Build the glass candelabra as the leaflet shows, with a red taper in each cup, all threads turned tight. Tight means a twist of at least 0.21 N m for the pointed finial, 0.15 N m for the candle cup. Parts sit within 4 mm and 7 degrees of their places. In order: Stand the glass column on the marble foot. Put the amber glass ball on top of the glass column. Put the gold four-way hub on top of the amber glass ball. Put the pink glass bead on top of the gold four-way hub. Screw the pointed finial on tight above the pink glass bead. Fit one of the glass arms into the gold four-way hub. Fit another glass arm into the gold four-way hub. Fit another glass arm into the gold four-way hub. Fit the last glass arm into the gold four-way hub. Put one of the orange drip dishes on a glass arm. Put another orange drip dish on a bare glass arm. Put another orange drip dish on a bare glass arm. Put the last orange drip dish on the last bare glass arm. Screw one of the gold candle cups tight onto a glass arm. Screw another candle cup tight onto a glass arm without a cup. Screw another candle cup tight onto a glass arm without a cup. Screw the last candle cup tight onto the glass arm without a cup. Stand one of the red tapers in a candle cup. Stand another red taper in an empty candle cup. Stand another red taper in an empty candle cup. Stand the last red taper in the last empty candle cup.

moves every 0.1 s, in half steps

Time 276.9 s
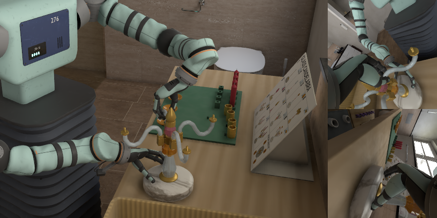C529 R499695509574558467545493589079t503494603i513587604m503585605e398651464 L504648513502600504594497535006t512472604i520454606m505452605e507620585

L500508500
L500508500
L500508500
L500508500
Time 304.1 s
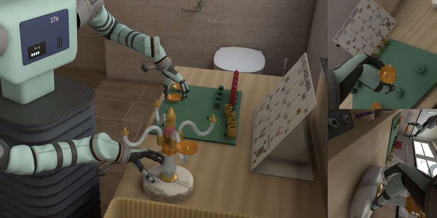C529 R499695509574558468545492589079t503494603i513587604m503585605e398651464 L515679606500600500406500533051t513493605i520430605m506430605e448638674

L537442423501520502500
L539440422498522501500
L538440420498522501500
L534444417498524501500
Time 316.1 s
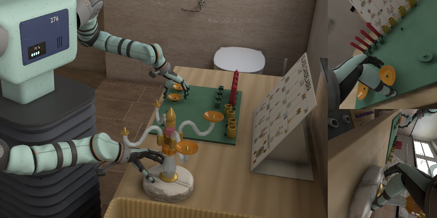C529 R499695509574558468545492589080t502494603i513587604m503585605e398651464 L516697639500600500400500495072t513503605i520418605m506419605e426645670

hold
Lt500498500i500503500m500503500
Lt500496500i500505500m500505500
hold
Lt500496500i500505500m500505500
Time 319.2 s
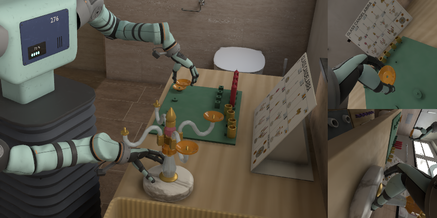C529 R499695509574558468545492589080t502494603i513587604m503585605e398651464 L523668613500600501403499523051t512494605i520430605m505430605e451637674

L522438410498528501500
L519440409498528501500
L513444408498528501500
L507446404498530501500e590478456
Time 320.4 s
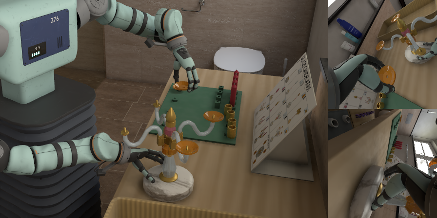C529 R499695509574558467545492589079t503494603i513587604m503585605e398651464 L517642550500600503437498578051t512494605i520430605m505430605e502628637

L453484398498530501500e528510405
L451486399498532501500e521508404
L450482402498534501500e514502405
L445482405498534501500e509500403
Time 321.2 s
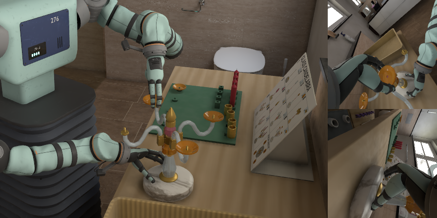C529 R499695509574558467545493589079t503494603i513588604m503585605e398651464 L494634511501600503485497599051t513494605i520430605m505431605e508626596

L439476433498538501500e485490422
L436478436498538501500e482490426
L439484439498536501500e478492430
L448496446498534501500e474498441
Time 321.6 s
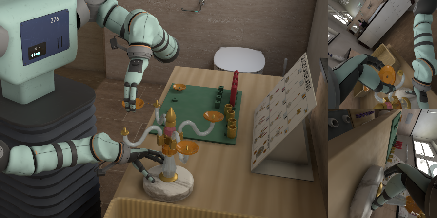C529 R499695509574558467545492589079t502494603i513588604m503585605e398651464 L480631497502600503513497599051t513494605i520430605m505431605e504623580

L465524466500522500500e475520468
L484546486t499485499e477538494
L496544497498502501500
L501532502
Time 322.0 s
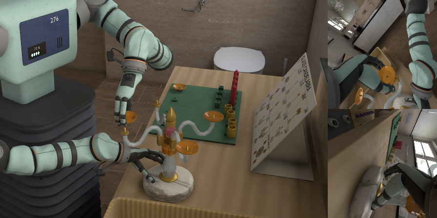C529 R499695509574558467545493589079t502495603i513588604m503585605e398651464 L477639494502600503520497598051t512494605i520430605m505430605e499629576

L501516502
hold
hold
L500498500
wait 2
L499500503
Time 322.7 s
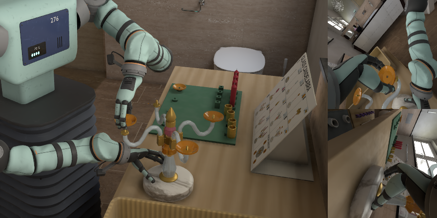C529 R499695509574558467545493589079t502495603i513588604m503585605e398651464 L477641494502600503520497598051t512494605i520430605m505430605e499631577

hold
Lt502485499
hold
hold
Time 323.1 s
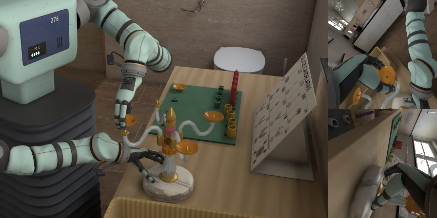C529 R499695509574558467545493589079t502495603i513588604m503585605e398651464 L477641494502600503520497598051t513494605i520430605m505431605e499631577

hold
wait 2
L498500501
L496504502497500499500
L496506502
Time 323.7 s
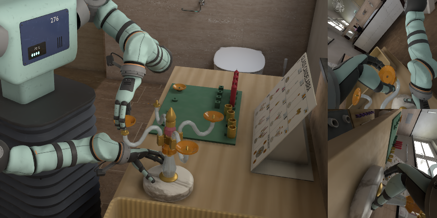C529 R499695509574558467545493589079t502495603i513588604m503585605e398651464 L477642494502600502520498598051t513494605i520430605m505431605e498632577

L498508501
L500508500
L500506500
L501504502
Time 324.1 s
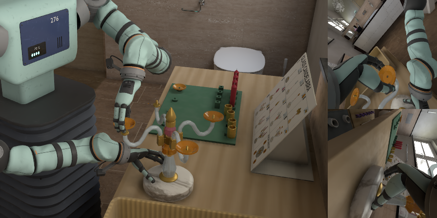C529 R499695509574558467545493589079t502495603i513588604m503585605e398651464 L476644494502600502520498598051t513494605i520430605m505431605e498633578

L501504502
L501504502t500485499
L500504500
L500506500
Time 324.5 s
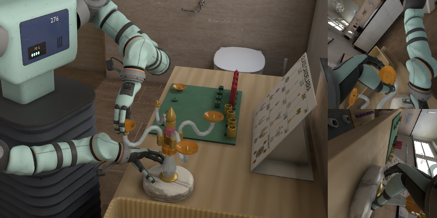C529 R499695509574558467545493589079t502495603i513588604m503585605e398651464 L476645494502600502520498598051t513494605i520430605m505431605e497634578

L500506500
L501506502
L501508502
L500508500
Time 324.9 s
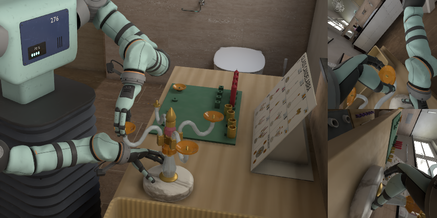C529 R499695509574558467545493589079t502495603i513588604m503585605e398651464 L477647494502600502520498598051t513494605i520430605m505431605e497635579

L500506500
L501504502
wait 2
Lt500489499i500506500m500506499
Lt500496500i500502500m500502500
Lt500501500i500499500m500499500
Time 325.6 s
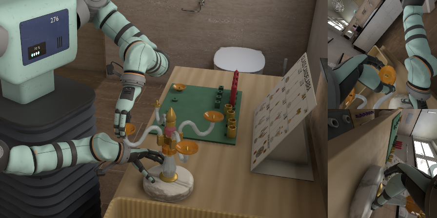C529 R499695509574558467545493589079t502495603i513588604m503585605e398651464 L477648494502600502520498598053t513496605i520430605m505430605e496636579

Lt500501500i500498500
Lt500501500i500498500m500498500
Lt500502500i500498500m500498500
Lt500506500i500493500m500492500
Lt500506500i500492500m500492500
Lt500503500i500494500
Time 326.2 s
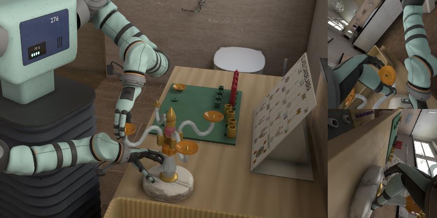C529 R499695509574558467545493589079t502495603i513588604m503585605e398651464 L477648494502600502520498598066t513501605i520423605m506423605e496636579

hold
Lt500499500
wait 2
L500484500
L501466502
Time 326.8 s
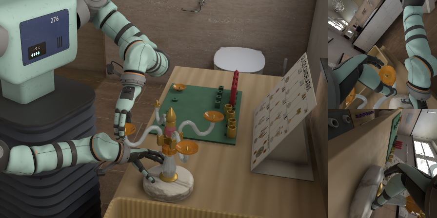C529 R499695509574558467545493589079t502495603i513588604m503585605e398651464 L477647494502600502520498598068t513501605i520420605m506420605e497635579

L505452506500496500500e514474493
L515444512500492500500t500502500i500498500m500498500e519470497
L538452530500482500500
L560462548500470500500
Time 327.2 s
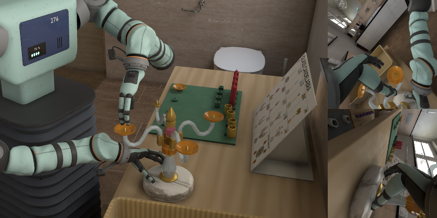C529 R499695509574558467545492589079t502495603i513588604m503585605e398651464 L481637497502600502512498599071t513503605i520419605m506419605e501629580

L569466557500466500500
L572468557500464500500e529478557
L573468559501464502500e525478557
L571470560501464502500e524474560
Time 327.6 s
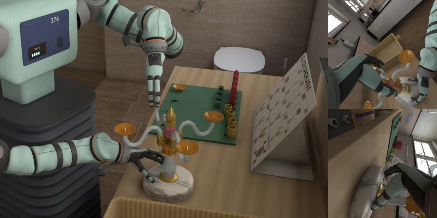C529 R499695509574558467545493589079t502494603i513588604m503585605e398651464 L497630510501600501485499599072t513503605i520418605m506419605e508624593

L569472566500464500500e520472566
L569474573500464500500e516474571
L565478579502466499500e511476573
L560484582502468499500e505478576
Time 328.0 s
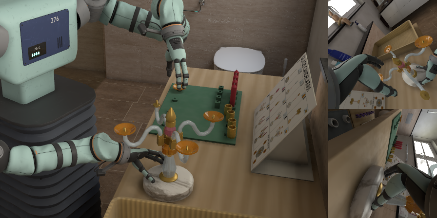C529 R499695509574558467545493589079t502494603i513588604m503585605e398651464 L512624526501600501459499591072t513503605i520418605m506419605e512618609

L554486587500470500500e498480580
L549490592500472500500e492484585
L544496594503474501500e484486587
L539500594503474501500e478488588
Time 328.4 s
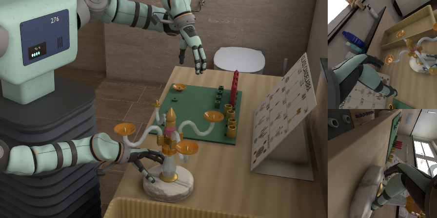C529 R499695509574558467545493589079t502494603i513588604m503585605e398651464 L523622546500600501440499580072t513503605i520418605m506419605e510615628

L536500596500476500500e470490587
L536502596500478500500e464494584
L536502596502478499500e460492579
L534504597503476501500e455492575
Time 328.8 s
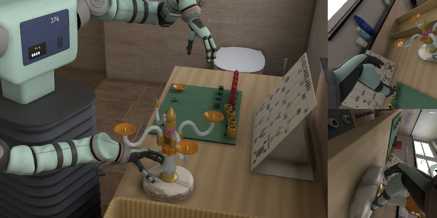C529 R499695509574558467545493589079t503494603i513588604m503585605e398651464 L531623568500600500427500568072t513503605i520418605m506419605e502613647

L530506599503476501500e452496569
L529508600502476499500e449502562
L523512598502474499500e446512557
L519516598502472499500e444520549
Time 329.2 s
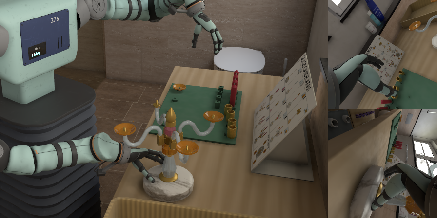C529 R499695509574558468545492589080t503494603i513588604m503585605e398651464 L537625590500600500415500553072t513503605i520418605m506419605e491614662

L511524600501472502500e440530544
L506528600503472501500e439536538
L498534598503472501500e435542531
L491538597503472501500e430544527
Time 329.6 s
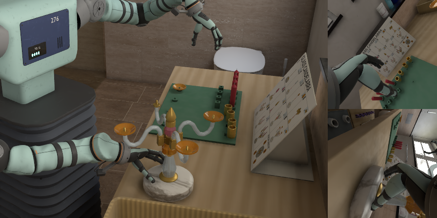C529 R499695509574558468545492589080t503494603i513587604m503585605e398651464 L539631611500600500406500535072t513503605i520418605m506419605e477623670

L485544593503470501500e428546521
L478548590502470499500e424550514
L472550586502472499500e421550509
L469554583503472501500e420548503
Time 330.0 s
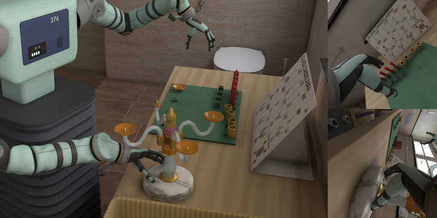C529 R499695509574558468545492589080t502494603i513587604m503585605e398651464 L535641632500600499401500514072t513503605i520418605m506419605e460633673

L466556583501470502500e419546496
L465556581501470502500e420544489
L463558582503472501500
L464560579503472501500
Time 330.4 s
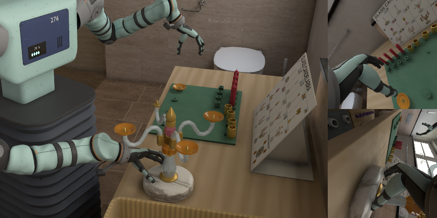C529 R499695509574558468545492589080t503494603i513587604m503585605e398651464 L528653650500600499400500492072t513503605i520418605m506419605e443643671

L467566571501474502500
L471574562500478500500
L480584540502486499500
L488588520503492501500e467542454
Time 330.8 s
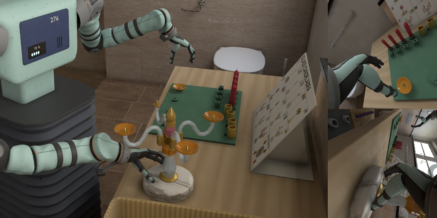C529 R499695509574558468545492589079t503494603i513587604m503585605e398651464 L522670663500600499403500477072t513503605i520418605m506418605e430651665

L495578507
L499564498
L501544497
L499530498
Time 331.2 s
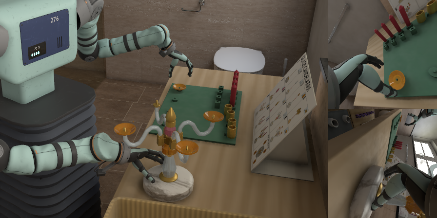C529 R499695509574558468545492589079t503494603i513587604m503585605e398651464 L521684664500600500403500475072t513503605i520418605m506418605e427656658

L499514498
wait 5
L501496497
hold
hold
hold
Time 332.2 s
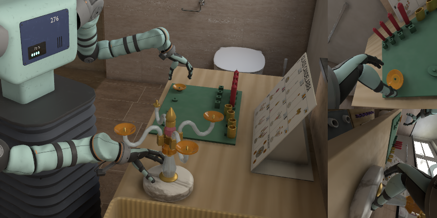C529 R499695509574558468545492589079t503494603i513587604m503585605e398651464 L521686664500600500403500475072t513503605i520418605m506418605e427657657

hold
hold
L499508498
L498522496
L500532496
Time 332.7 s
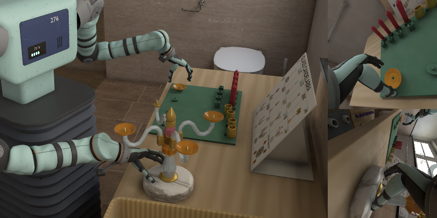C529 R499695509574558468545492589079t503494603i513587604m503585605e398651464 L521690664500600500403500475072t513503605i520418605m506418605e426657656

L501536497
L501532497
L501522497
hold
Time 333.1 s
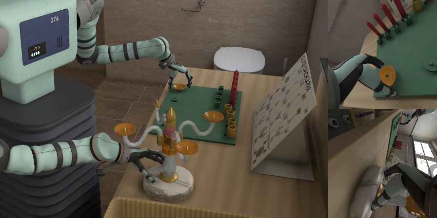C529 R499695509574558468545492589079t503494603i513587604m503585605e398651464 L521697664500600500403500475072t513503605i520418605m506418605e426659654

L499500498
hold
Lt500495500i500505500m500505500
hold
Li500505500m500505500
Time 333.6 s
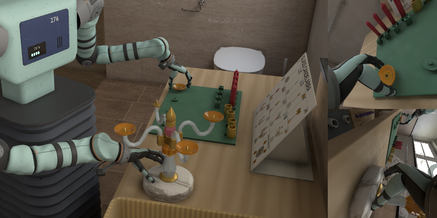C529 R499695509574558468545492589079t503494603i513587604m503585605e398651464 L521697664500600500403500475065t513499605i520422605m506422605e426659654

Lt500496500i500505500m500505500
Lt500495500i500506500m500505500
Li500505500m500505500
Lt500496500i500505500m500505500
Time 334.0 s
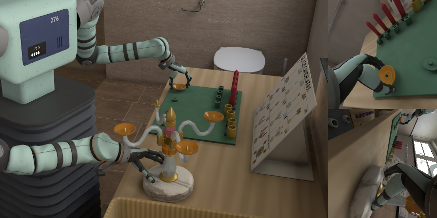C529 R499695509574558468545492589079t503494603i513587604m503585605e398651464 L521697664500600500403500475054t513495605i520428605m505428605e426659654

Lt500501500i500501500m500505500
Lt500495500i500503500m500502499
Lt500489500i500505500m500504499
Lt501483499i499508500m500506499
hold
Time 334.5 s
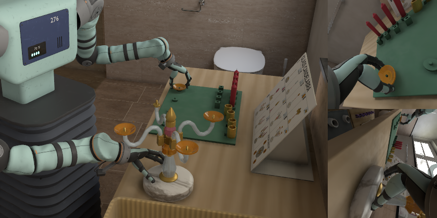C529 R499695509574558468545492589079t503494603i513587604m503585605e398651464 L521697664500600500403500475051t513493605i520429605m505429605e426659654

Li499509500m500508499
hold
Li499509499
hold
hold
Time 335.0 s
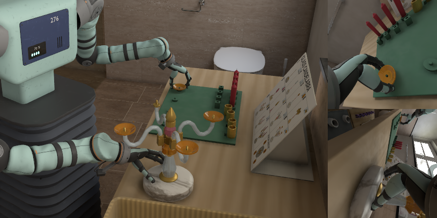C529 R499695509574558468545492589079t503494603i513587604m503585605e398651464 L521697664500600500403500475051t513493605i520430605m505429605e426659654

L502492499
L502484499
L499482498
L499482498
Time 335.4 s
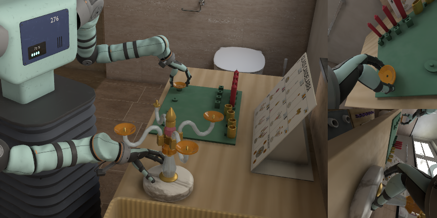C529 R499695509574558468545492589079t503494603i513587604m503585605e398651464 L521694664500600500403500475051t513493605i520430605m505430605e426659655

L501476497
L501470497
L503460489500504500500
L509450473500510500500
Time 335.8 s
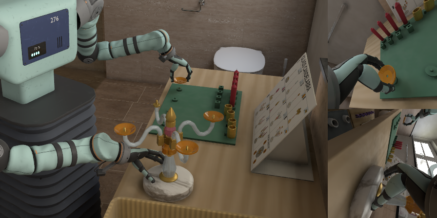C529 R499695509574558468545492589079t503494603i513587604m503585605e398651464 L522687662500600500403500477051t513493605i520430605m505430605e427657657

L517444451500518500500
L525442431500528500500e538494512
L530440417500534500500e548492514
L530440413500534500500
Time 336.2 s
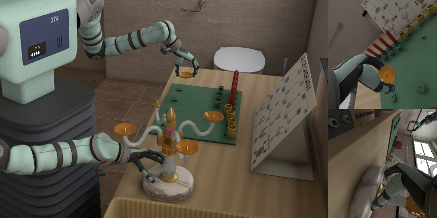C529 R499695509574558468545492589079t503494603i513587604m503585605e398651464 L527675647500600500400500498051t513493605i520430605m505430605e435655660

L529442411498534501500
L524444407498536501500
L520448402497536499500
L514454401497536499500
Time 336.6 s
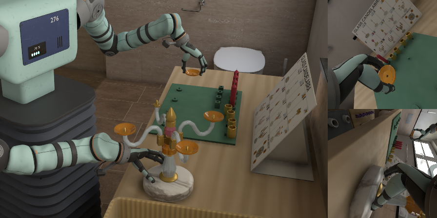C529 R499695509574558467545492589079t503494603i513587604m503585605e398651464 L532663626501600500403501525051t513493605i520430605m505430605e449651663

L508460397500536500500e566488493
L500466394500534500500e566492484
L494472391498534501500e562492480
L489478391498532501500e561494473
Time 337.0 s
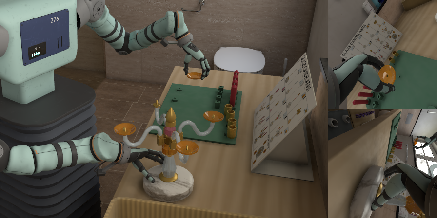C529 R499695509574558467545492589079t503494603i513587604m503585605e398651464 L531657604501600501413500549051t513493605i520430605m505430605e463648660

L487482392498532501500e559496465
L482484390498532501500e559498461
L478480392497532499500e559496457
L471476396496534502500e557494453
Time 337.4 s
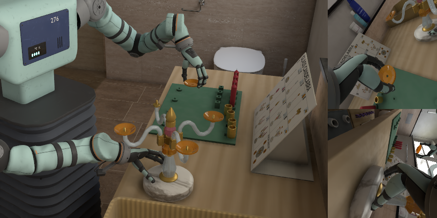C529 R499695509574558467545492589079t502494603i513587604m503585605e398651464 L527653580501600500427500568051t513493605i520430605m505430605e476647652

L465472397498534501500e557492448
L458470400498536501500e555488445
L452466406498536501500e552486444
L447460410498536501500e550482440
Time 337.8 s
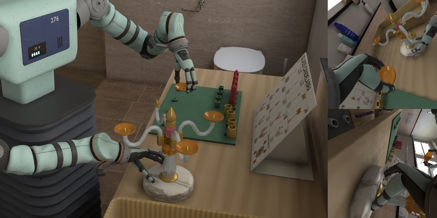C529 R499695509574558467545492589079t503494603i513587604m503585605e398651464 L517647560501600500447500585051t513493605i520430605m505430605e489644640

L440458414496538502500e550478439
L436456418496538502500e548476435
L438456422498536501500e543476431
L443460428498534501500e535476428
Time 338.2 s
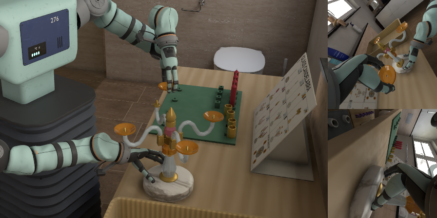C529 R499695509574558467545492589079t503494603i513588604m503585605e398651464 L504638543501600500473500596051t513493605i520430605m505430605e499639626

L452478441498526501500e519490441
L463496458498520501500e503506458
L482512478
L495520494
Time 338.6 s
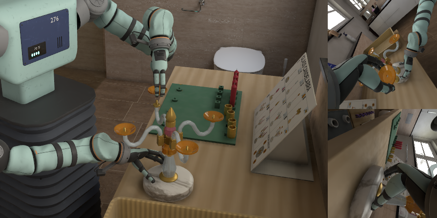C529 R499695509574558467545492589079t503494603i513588604m503585605e398651464 L498639535500600499484501599051t513493605i520430605m505430605e501639616

L499514498
L500504500
hold
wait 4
L499500498
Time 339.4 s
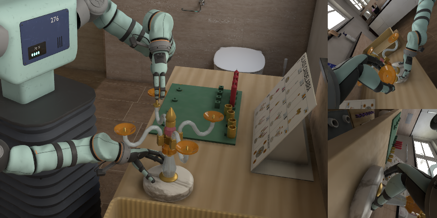C529 R499695509574558467545492589079t503494603i513588604m503585605e398651464 L498640535500600499484501599051t513493605i520430605m505430605e500640617

L499504498501500502500
L497506499
L497506499503500501500
L499506498
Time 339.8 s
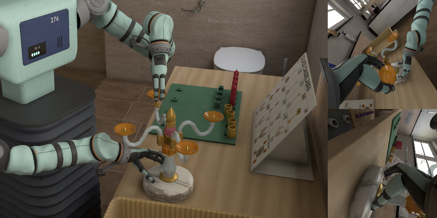C529 R499695509574558467545493589079t503494603i513588604m503585605e398651464 L498642535499600500484500599051t513493605i520430605m505430605e499641617

L500506500
L498506501
L500506500
L499506498
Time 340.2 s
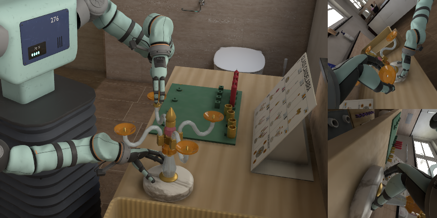C529 R499695509574558467545493589079t503494603i513588604m503585605e398651464 L498644535499600500484500599051t513493605i520430605m505430605e499642617

L499504498
L500504500
L500504500
L499506498
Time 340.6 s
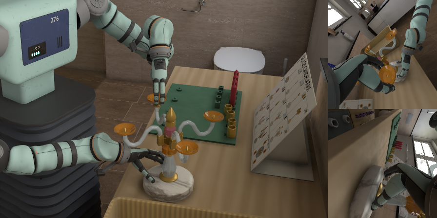C529 R499695509574558467545493589079t503494603i513588604m503585605e398651464 L498645535499600500484500599051t513493605i520430605m505430605e498643617

L499506498
L500506500
L500508500t500484498e490514498
L500508500
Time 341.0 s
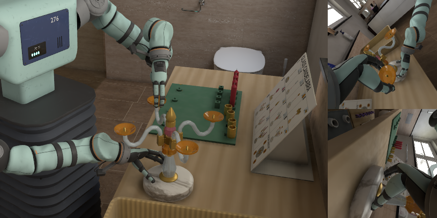C529 R499695509574558467545493589079t503494603i513588604m503585605e398651464 L498647535499600500484500599051t513493605i520430605m505430605e496645617

L499506498
L499504498
hold
hold
